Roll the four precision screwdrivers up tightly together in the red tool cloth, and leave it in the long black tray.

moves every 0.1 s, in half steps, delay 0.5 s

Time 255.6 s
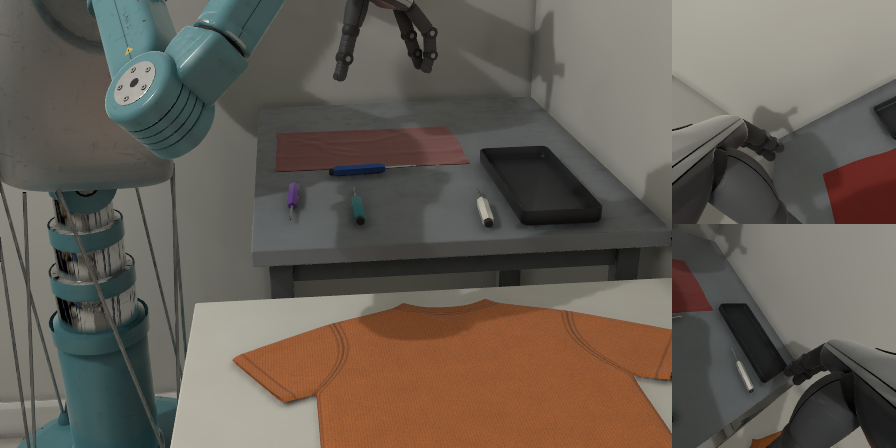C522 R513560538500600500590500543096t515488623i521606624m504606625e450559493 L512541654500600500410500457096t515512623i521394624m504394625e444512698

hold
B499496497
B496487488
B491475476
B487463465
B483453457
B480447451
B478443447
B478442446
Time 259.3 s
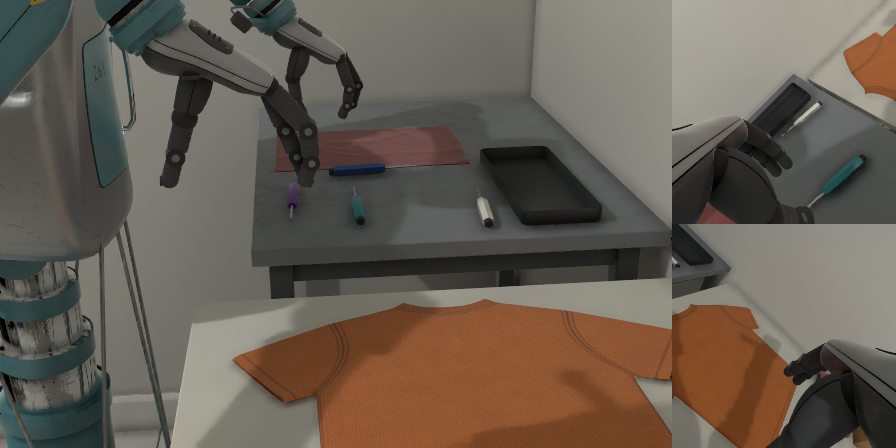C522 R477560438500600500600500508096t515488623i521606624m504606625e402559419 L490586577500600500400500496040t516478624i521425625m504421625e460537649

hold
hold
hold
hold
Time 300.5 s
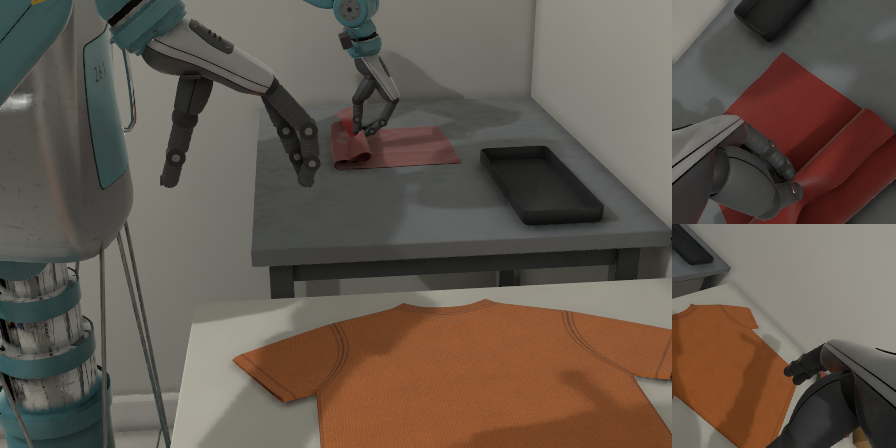C522 R477560438500600500600500508096t515488623i521606624m504606625e402559419 L507613649454589498411454496000t517458623i521444624m505451625e444531667

hold
hold
hold
hold
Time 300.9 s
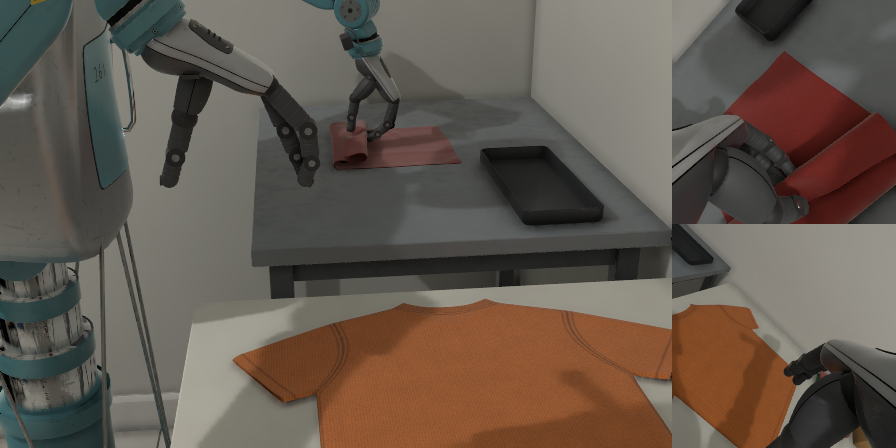C522 R477560438500600500600500508096t515488623i521606624m504606625e402559419 L508614649454589498411454496025t515473624i521432625m504434625e444531667

hold
hold
L530476503502500485500t500502500i500498500m500498500
L560456504502500472500
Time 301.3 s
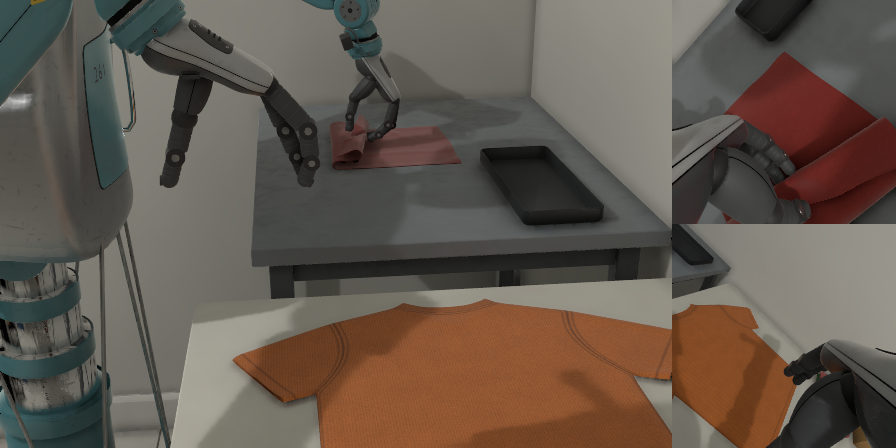C522 R477560438500600500600500508096t515488623i521606624m504606625e402559419 L508614649455589498411455496029t515475624i521431625m504431625e444531667

L579454504502500466500
L583470505502500468500e520492483
L589480503500500468500
L594484504500500468500
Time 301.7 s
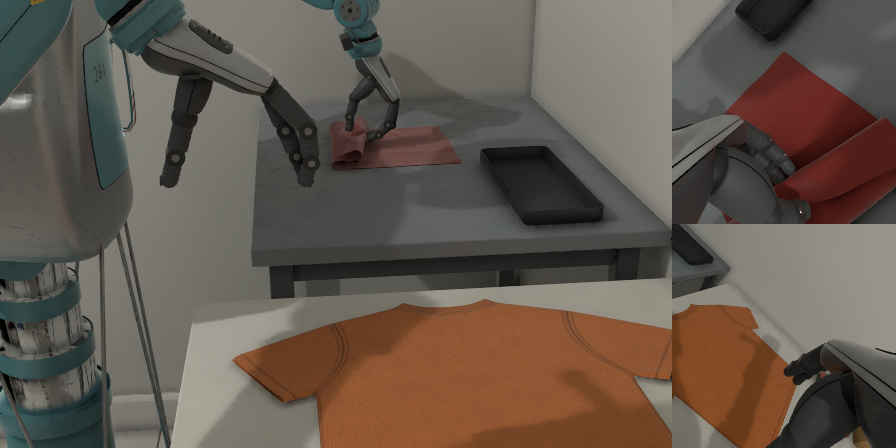C522 R477560438500600500600500508096t515488623i521606624m504606625e402559419 L508614649455589498411455496029t515475624i521431625m504432625e444531667

L594490504502500468500
L589490503501500470500
L558494503500500481500
hold
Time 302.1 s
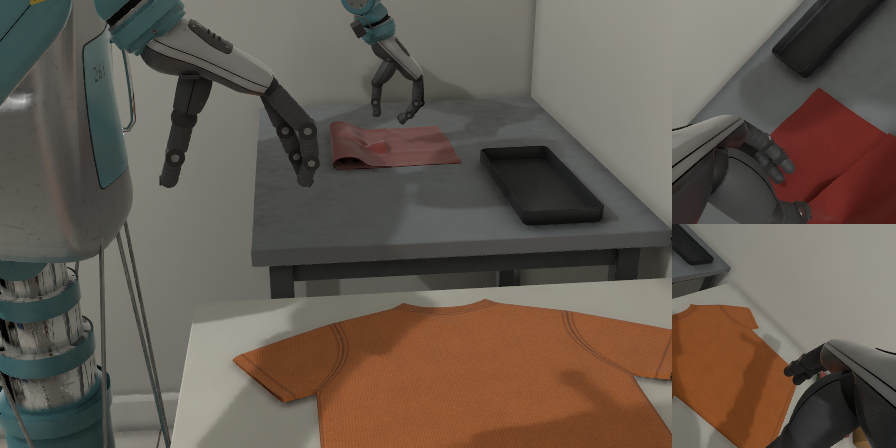C522 R477560438500600500600500508096t515488623i521606624m504606625e402559419 L523606650475597499403475495032t515477624i521429625m504430625e446529666

hold
hold
hold
hold
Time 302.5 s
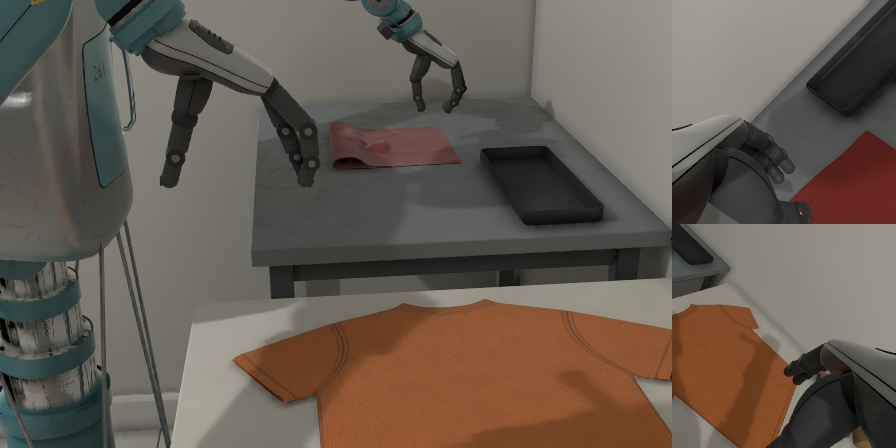C522 R477560438500600500600500508096t515488623i521606624m504606625e402559419 L544603651496600500400496495032t515477624i521429625m504430625e453533659

L492532501
L483562499
L481570500e497522499
L487558500e501518496
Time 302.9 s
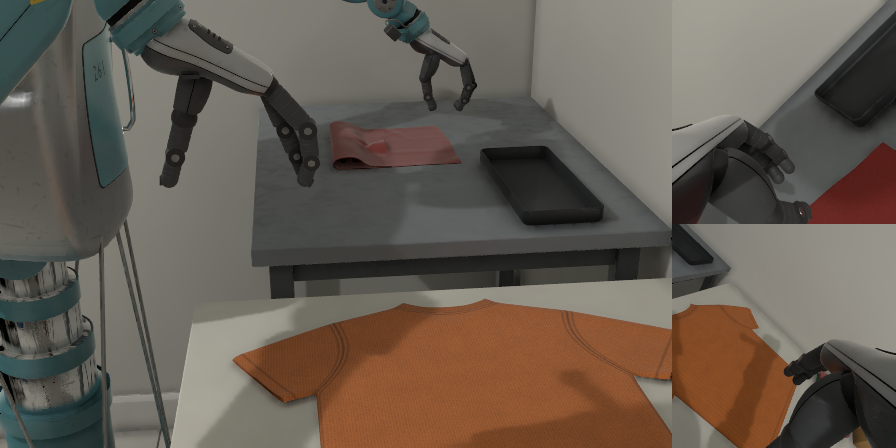C522 R477560438500600500600500508096t515488623i521606624m504606625e402559419 L546603651500600500400500495032t515477624i521429625m504430625e454534658

L494546500e502522493
L497538499
L502520499501500497500
hold
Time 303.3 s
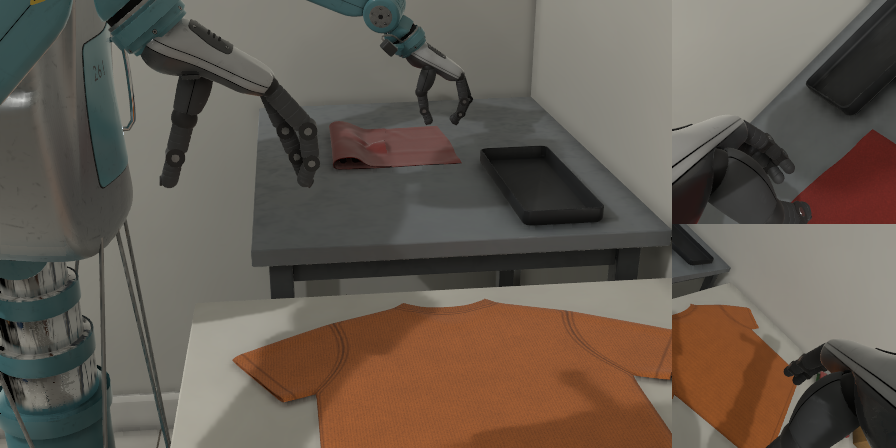C522 R477560438500600500600500508096t515488623i521606624m504606625e402559419 L545609651499600500400499495032t515477624i521429625m504430625e453536658

Lt500495500i500503501m500504501
hold
Lt500494500i500504500m500505500
L496512499t500494500i500506500m500506500
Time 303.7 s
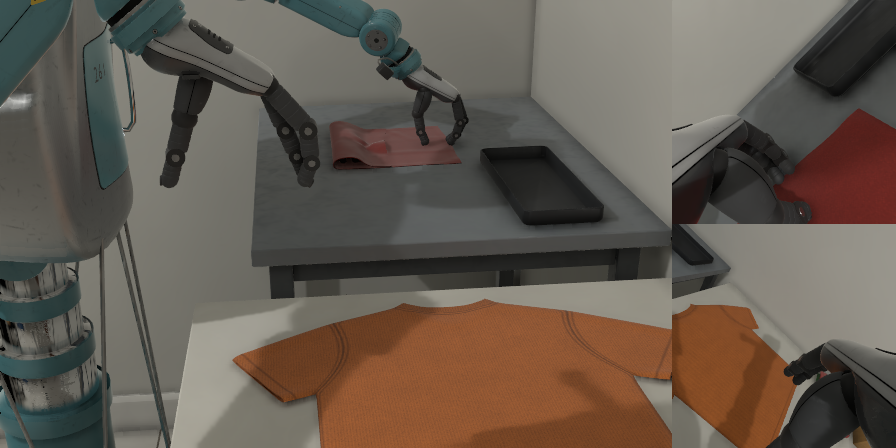C522 R477560438500600500600500508096t515488623i521606624m504606625e402559419 L543619651500600500400500495032t515477624i521431625m504431625e454541656

Lt500495500i500506500m500505500
L496512501t500494500i500505500m500505500
Lt501494500i500506500m500505500
Lt501493500i500506500m500505500
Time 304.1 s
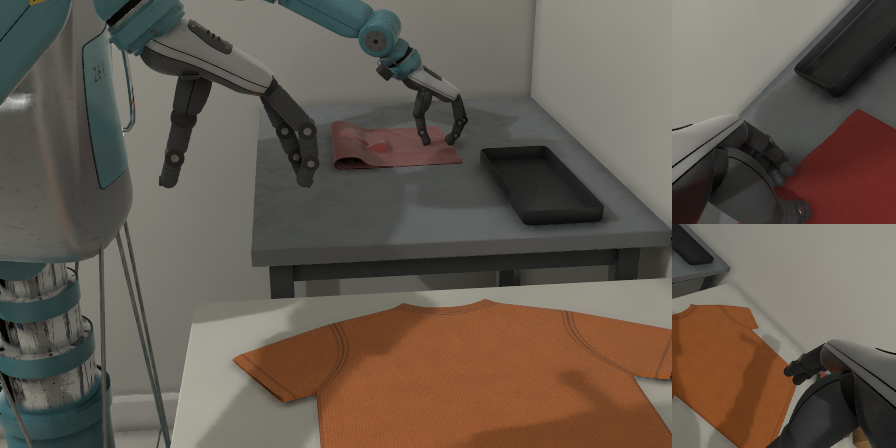C522 R477560438500600500600500508096t515488623i521606624m504606625e402559419 L543619651501600500400501495028t515475625i521432626m504433626e454541656

L499512503501500502500t501492499i500506500m500505500
Lt500490499i500507500m500506500
Lt500490499i500507500m500506500
Lt500492499i500507499m500506500
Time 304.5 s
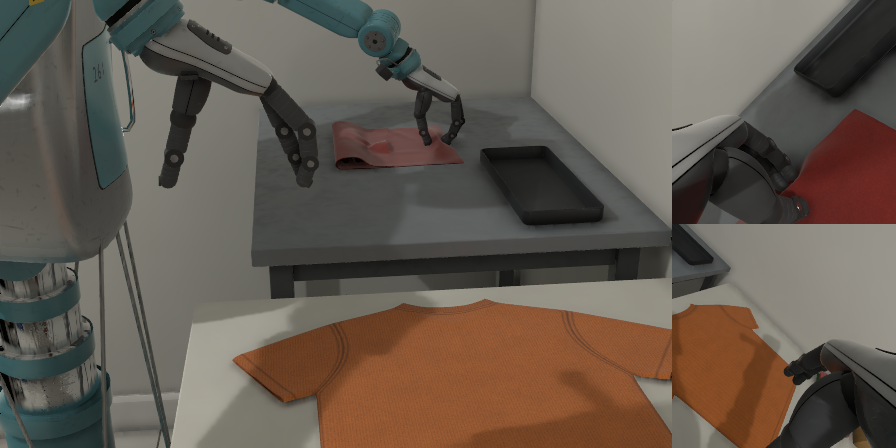C522 R477560438500600500600500508096t515488623i521606624m504606625e402559419 L543619651501600500400501495018t514472625i521439626m504440625e454541656

Lt500493499m500506499
Lt501491498i500507498m500503499
Lt502481493i499513495m501506497
Lt503472488i498518491m501509495
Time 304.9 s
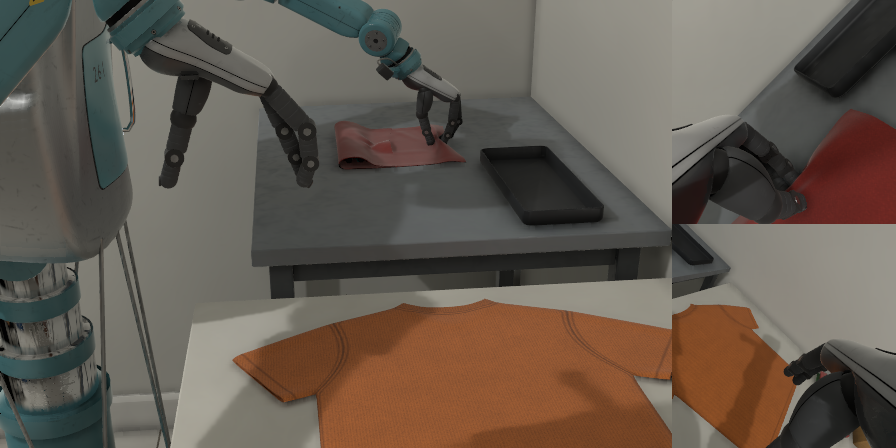C522 R477560438500600500600500508096t515488623i521606624m504606625e402559419 L544619651501600500400501495004t515465625i521446626m504446626e454541656

Lt503470487i497519491
L498512501m501509495
hold
hold
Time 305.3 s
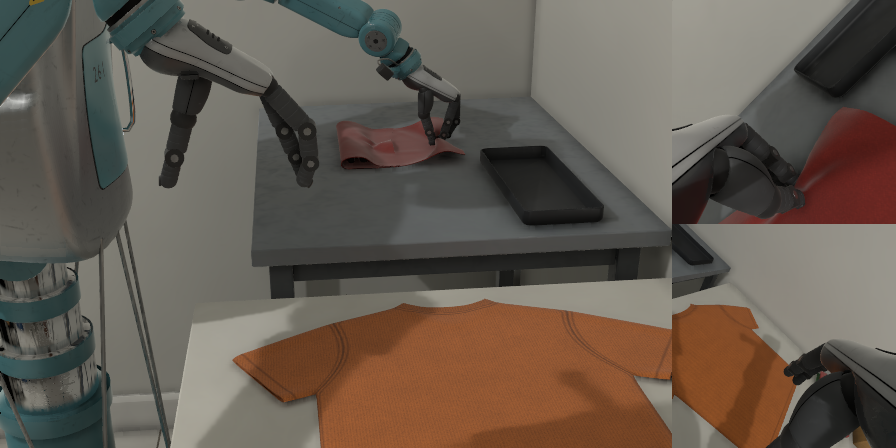C522 R477560438500600500600500508096t515488623i521606624m504606625e402559419 L543619651501600500400501495000t515463625i522450626m504450626e454541656

hold
hold
hold
hold
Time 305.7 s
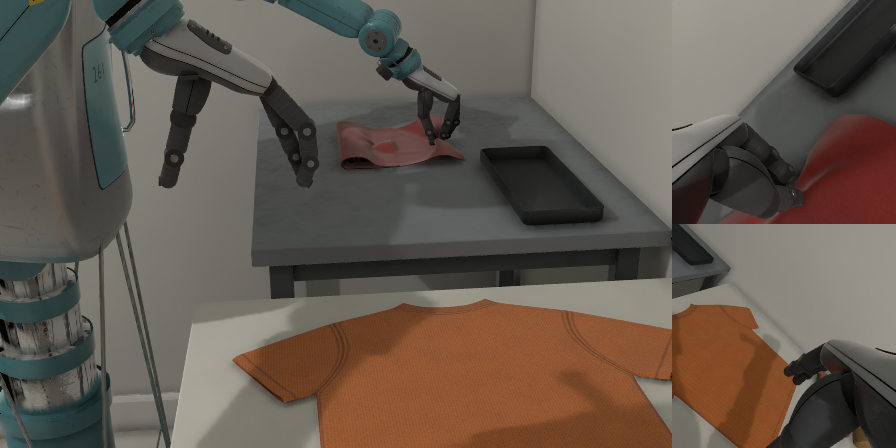C522 R477560438500600500600500508096t515488623i521606624m504606625e402559419 L543619651501600500400501495000t514462625i521450626m505451625e454541656

hold
L492484501501500497500
L484454501500500494500
L475428500499500490500
L463420497499500492500
L451424497501500491500
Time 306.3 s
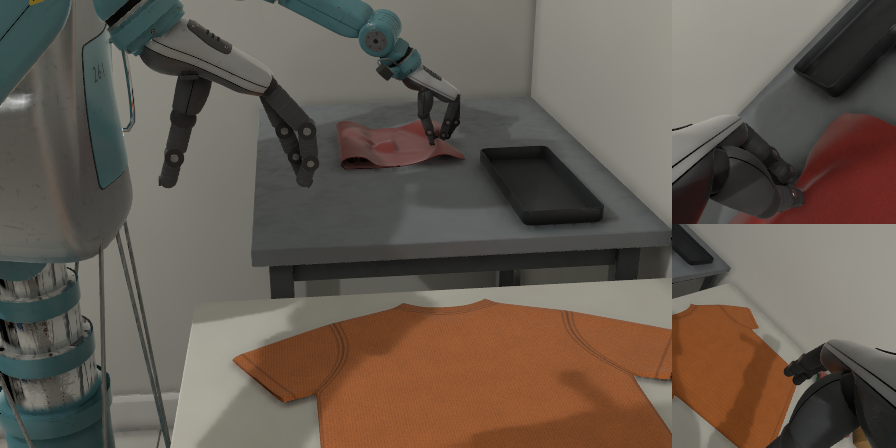C522 R477560438500600500600500508096t515488623i521606624m504606625e402559419 L543619651501600500400501495000t515462625i521450625m506450625e454541656

L438430497501500489500
L425438496499500490500e420472551
L417448497499500490500
L410466495499500492500
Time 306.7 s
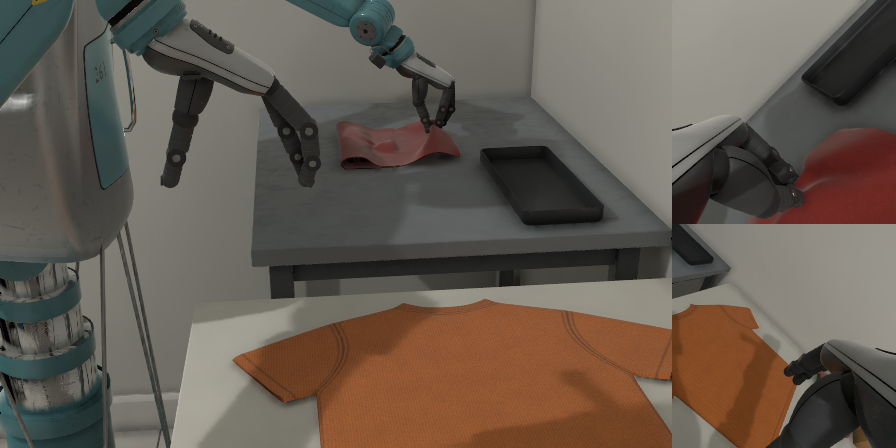C522 R477560438500600500600500508096t515488623i521606624m504606625e402559419 L541613651504600500400504495000t515462625i521450625m506450625e449535663

L404482495500500494500
L400500496
L400518496499500503500
L406538496500500506500
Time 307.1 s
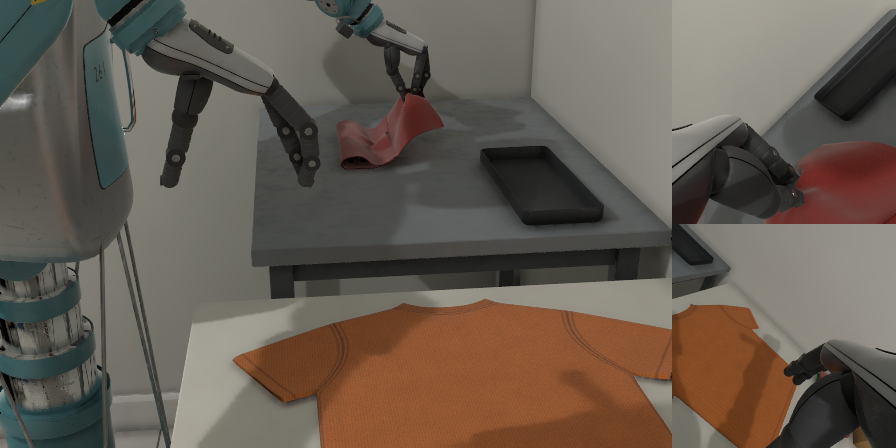C522 R477560438500600500600500508096t515488623i521606624m504606625e402559419 L528596650512599501401512495000t515462625i521450625m506450625e433528674

L415554496499500509500
L430562497499502509500
L447566498501502508500
L458570499500500506500
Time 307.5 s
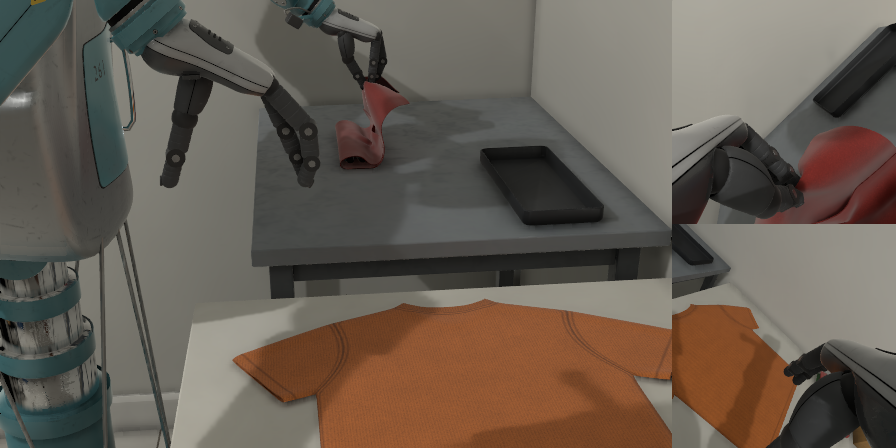C522 R477560438500600500600500508096t515488623i521606624m504606625e402559419 L508591649518598501402518495000t515462625i521450625m506450625e414529681

L464572499
L479546498t503480492i499510495m499503497
L491518499t501498498i500494500m498490500
Lt500511499i500483501m498483500
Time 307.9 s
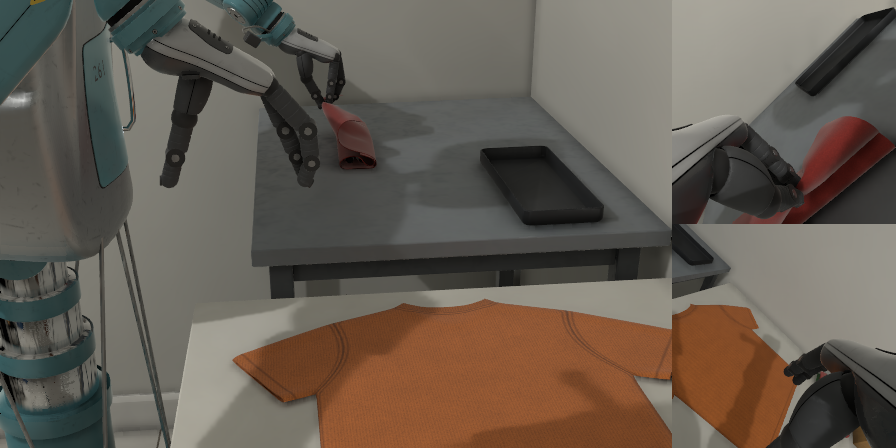C522 R477560438500600500600500508096t515488623i521606624m504606625e402559419 L490601648514599501401514495000t515462625i521450625m506450625e401531683

Lt500515500i499484500m499485500
Lt500515500i500485499m500489500
Lt500506500i500494499
Li500498500m500498500
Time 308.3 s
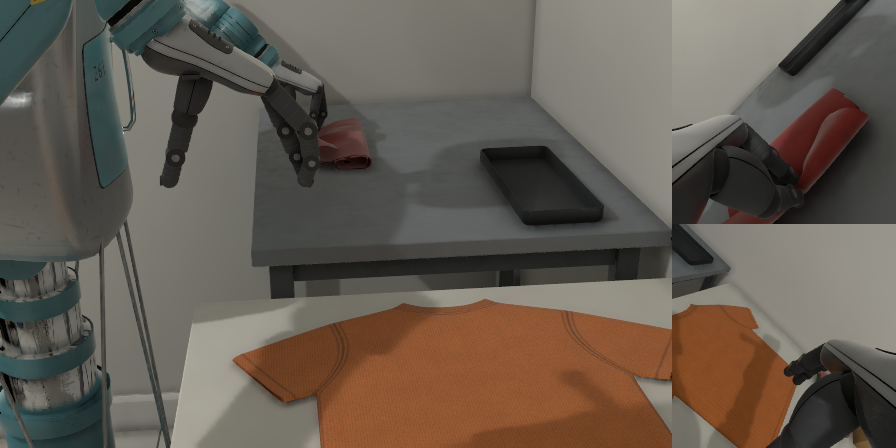C522 R477560438500600500600500508096t515488623i521606624m504606625e402559419 L483614648511599501401511495000t515462625i521450625m506450625e401533683

L501494502
L499464509501500489500i500501500
L494436514502500479500
L493450511501500483500
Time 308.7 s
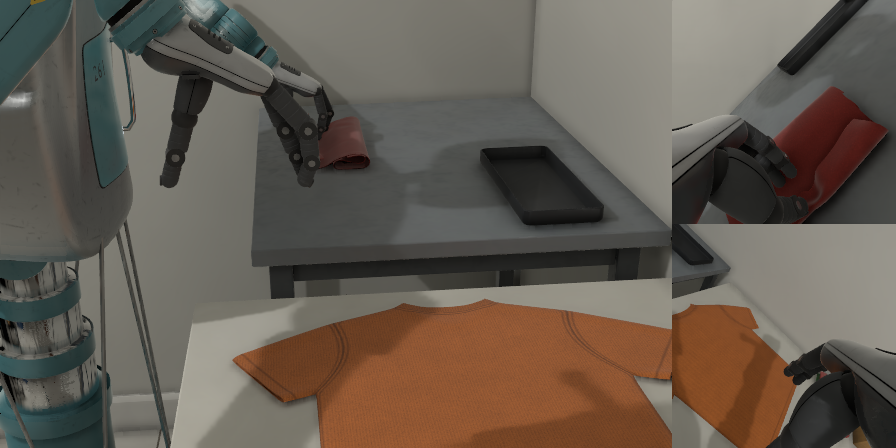C522 R477560438500600500600500508096t515488623i521606624m504606625e402559419 L483614648511599501401511495026t515474624i521433625m504433625e401533683

L497480503
hold
hold
Li500499500
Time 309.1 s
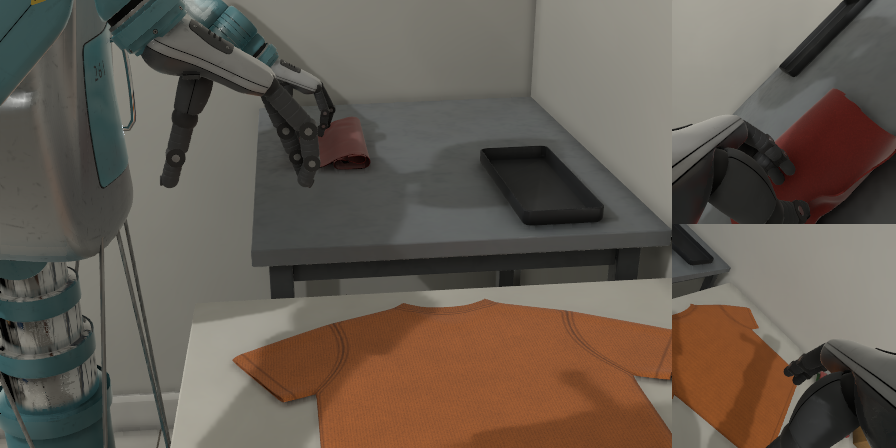C522 R477560438500600500600500508096t515488623i521606624m504606625e402559419 L483611648514599501401514495029t515475624i521431625m504431625e399532683

Lt515493500i501489501m500495502
Lt539476493i502464498m500478505
Lt550457478i504442485m500445498
Lt536443462i504443475m500431482
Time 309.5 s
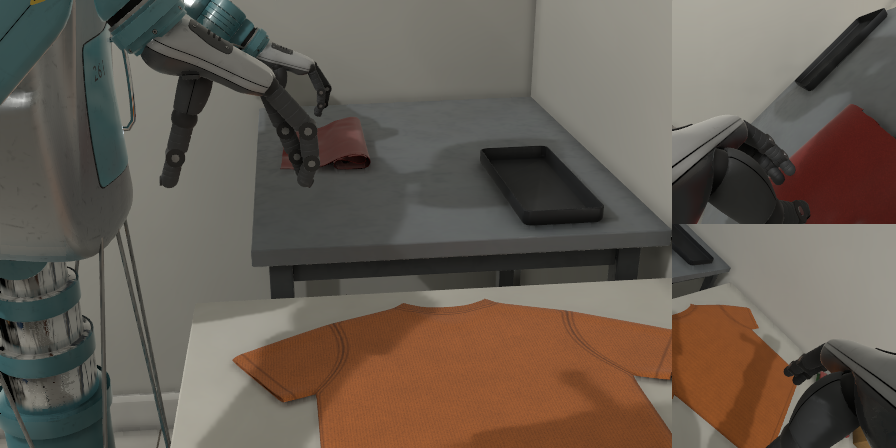C522 R477560438500600500600500508096t515488623i521606624m504606625e402559419 L482605650521598501402521495029t515475624i521432625m504431625e393531683

Lt503441455m501441472
Lt489461469
Lt487480484i501492492m500488490
Lt494494496i501495494m500497496
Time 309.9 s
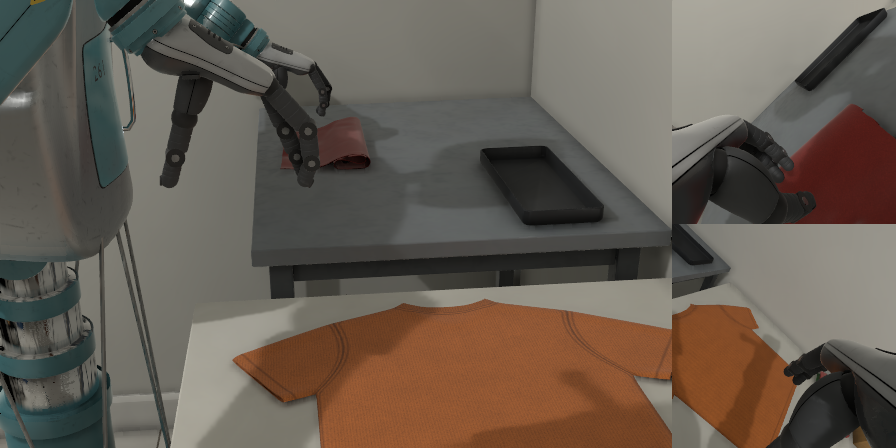C522 R477560438500600500600500508096t515488623i521606624m504606625e402559419 L482605650521598501402521495033t532468624i522418626m504424628e393531683

L501504502499500498500t497498499m500499499
L499528504501500489500t498500501
L495556506502500480500t499500500
L494572506501500477500
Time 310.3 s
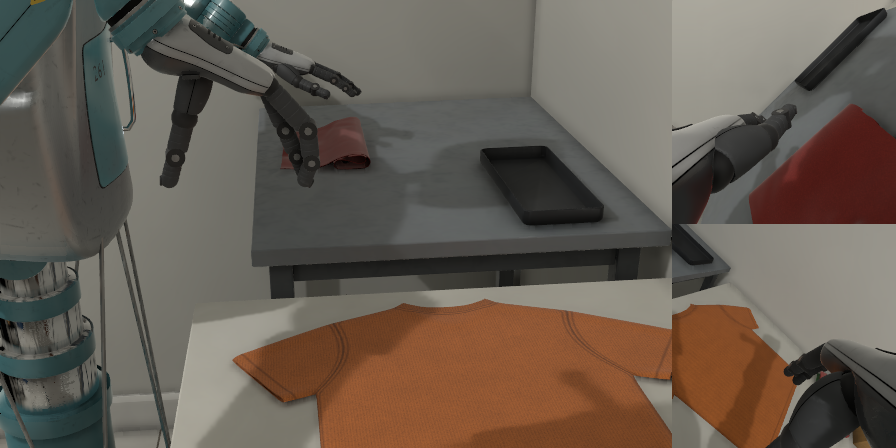C522 R477560438500600500600500508096t515488623i521606624m504606625e402559419 L482605650521598501402521495032t563402578i526362602m504350606e393531683

L494576506500500475500
L495576504500500473500
L496566499500502479500
L497554497501502489500e535538491
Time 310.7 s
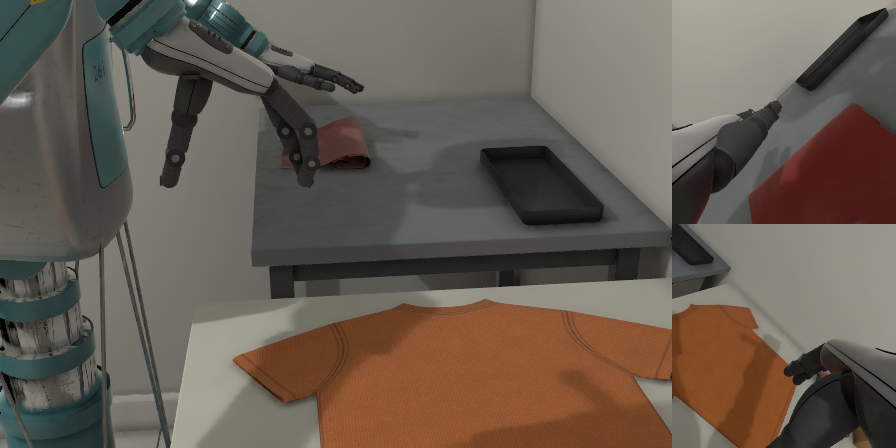C522 R477560438500600500600500508096t515488623i521606624m504606625e402559419 L482607650524597502403524495030t556396574i527357597m504346602e393531683

L499546498501500496500
L506538500
L530522503
L551508503i500500501
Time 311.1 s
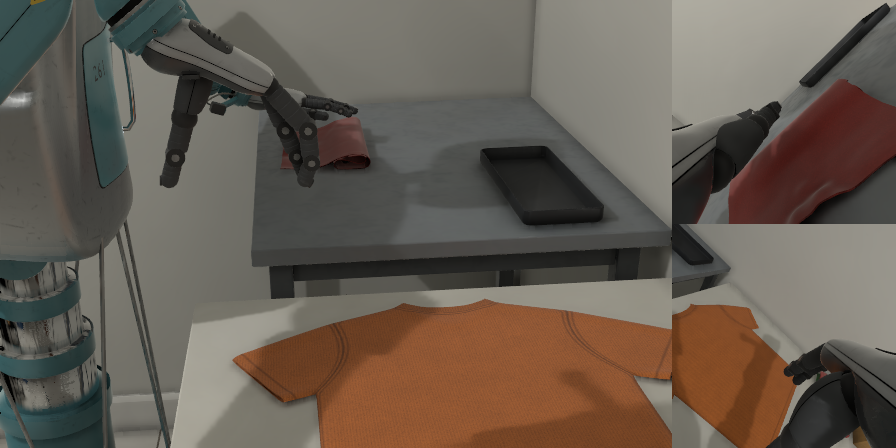C522 R477560438500600500600500508096t515488623i521606624m504606625e402559419 L482623652541591503409541495030t556396574i527357596m504346602e402536682

L562504503m500503503
L564502503i500502503m500504504
L566500502
L564500503i500502502m499503503e542504487
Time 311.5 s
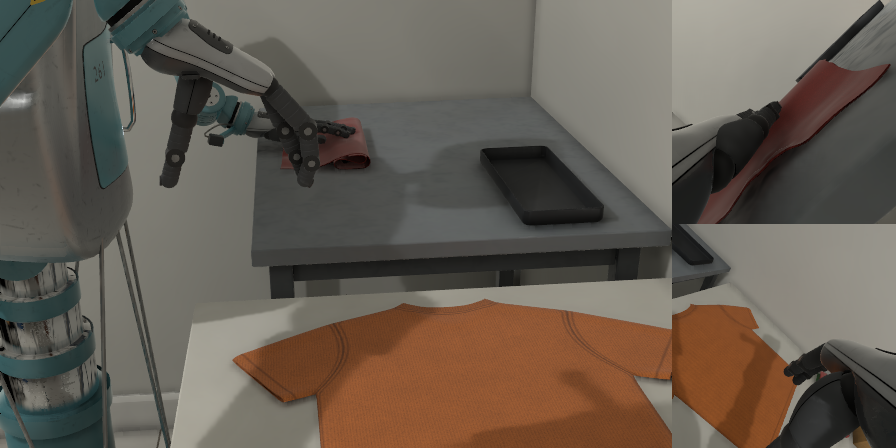C522 R477560438500600500600500508096t515488623i521606624m504606625e402559419 L482633651546589502411546496031t556396574i527357596m505345601e409543681

L566500504t499500501i500500501m499500500
L566500504m500499499
L564502505t499500502i500500499
L564502505
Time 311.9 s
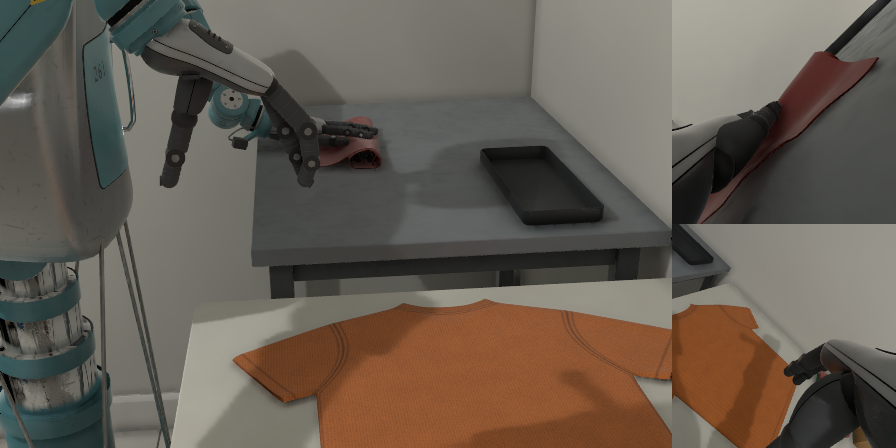C522 R477560438500600500600500508096t515488623i521606624m504606625e402559419 L494634652546589502411546496030t556396574i527356596m505346601e415546679

L564502503i500500499
L564502503t500501502e544506473
L564502503
L559496502
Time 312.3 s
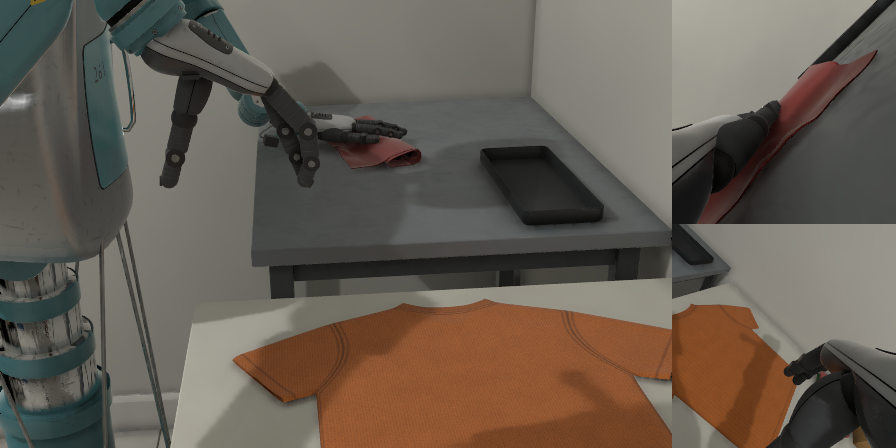C522 R477560438500600500600500508096t515488623i521606624m504606625e402559419 L506633652546589502411546496029t556396573i527357597m504348603e424547676

L536482501
L513462502501500504500
L499442498500498515500t501500500
L494430494500498527500t501500499
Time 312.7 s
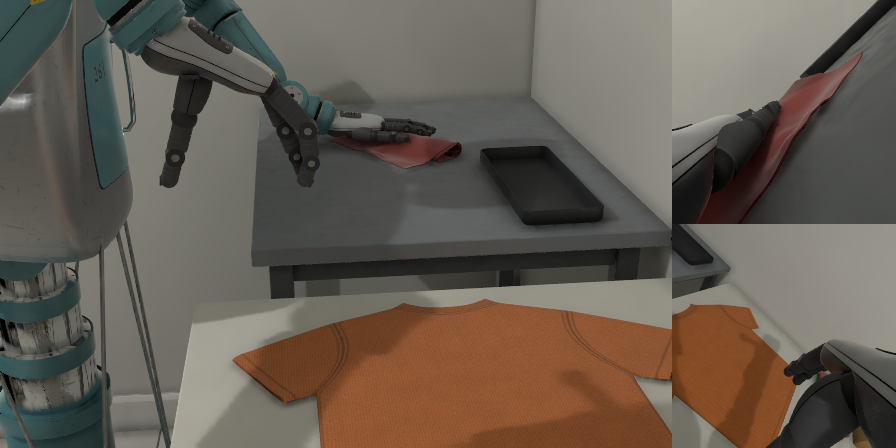C522 R477560438500600500600500508096t515488623i521606624m504606625e402559419 L519633653546589502411546496029t555396574i527357597m504347602e432550671

L494428487498500534500t501500499
L491430486497502539500
L493436492499500536500t499499500e536388474
L495444497500498532500e521420479
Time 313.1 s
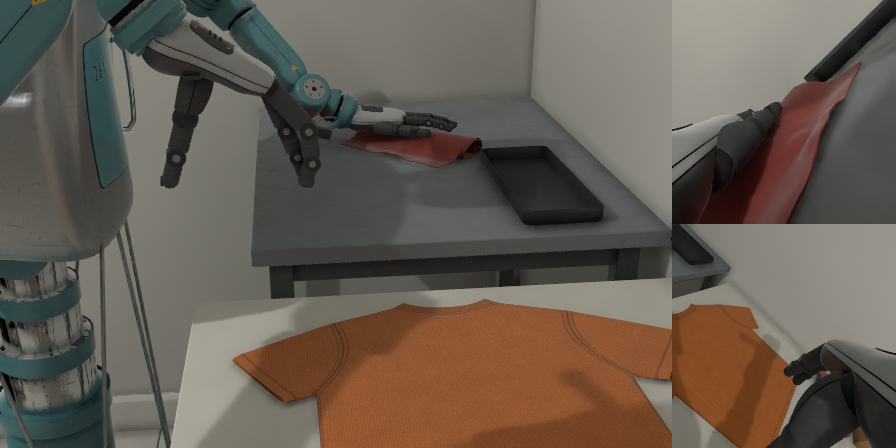C522 R477560438500600500600500508096t515488623i521606624m504606625e402559419 L529631654545589502411545496030t556397575i527357597m504347602e436548669

L495454497498498528500e508450487
L496456493498500526500t501500500e505464490
L496468493500502519500t499500500e506472492
Lt499500500
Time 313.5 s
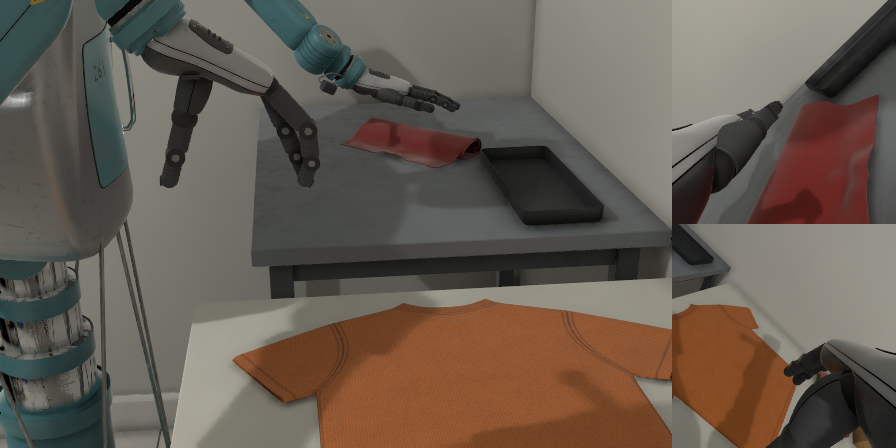C522 R477560438500600500600500507096t515488623i521606624m504606625e402559419 L527615651524597501403524495030t557397575i527357597m504347602e440528670

L497498499t500500499
Lt499499500
Lt501500500
Lt504503502i500502503m500500501
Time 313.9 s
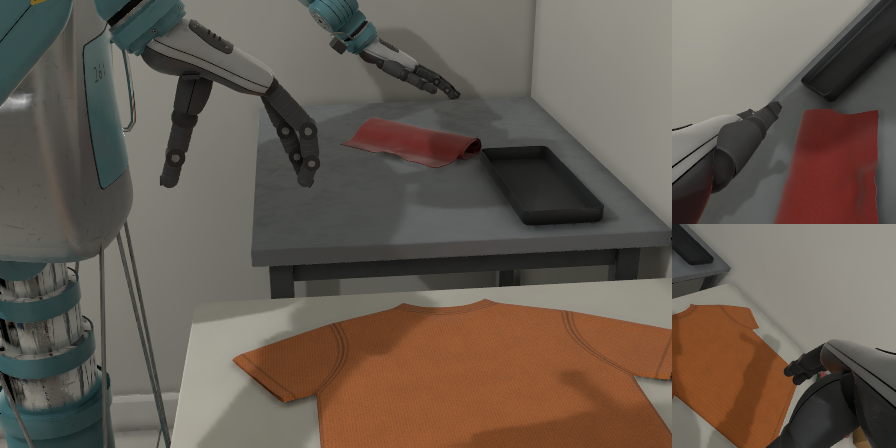C522 R477560438500600500600500508096t515488623i521606624m504606625e402559419 L525605651504600500400504494030t556396575i527357597m504347602e443516667

Lt520522513i498510511m500507507
Lt520550531i496523520m500523517
Lt496577544i495532523m500533520
Lt452590538i497523515m500532514
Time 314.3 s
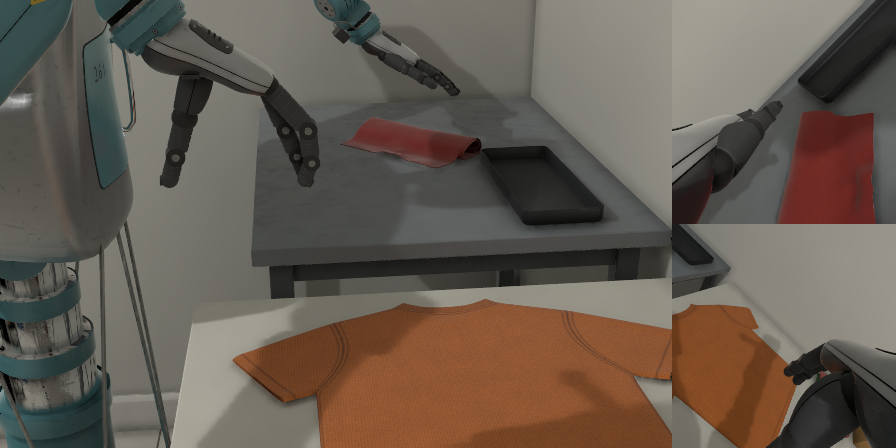C522 R477560438500600500600500508096t515488623i521606624m504606625e402559419 L525603650500600500400500495030t557397574i527357597m504347602e443514666

Lt442570520i498517508m500526507
Lt456541503i499508503
Lt480518497
Lt492507498
